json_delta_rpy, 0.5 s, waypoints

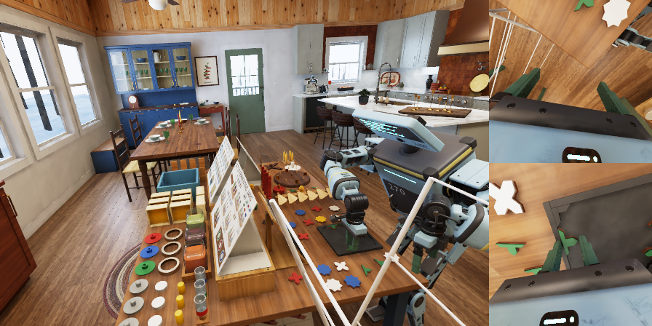R 487 88 30, 0 -1 -100, -14 -99 1, 34. L 402 334 116, 0 1 -100, -97 -25 0, 110. Base. Camera 1159 812 763, -27 -90 -35, -95 31 -6

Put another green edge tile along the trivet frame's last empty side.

{"right": {"position": {"x": -49.0, "y": -78.2, "z": 51.1}, "rotation": {"roll": 0.1, "pitch": 0.0, "yaw": 0.0}}, "left": {"position": {"x": 67.3, "y": -76.0, "z": -34.5}, "rotation": {"roll": 0.0, "pitch": -0.1, "yaw": -23.0}, "grip": 0.35}}
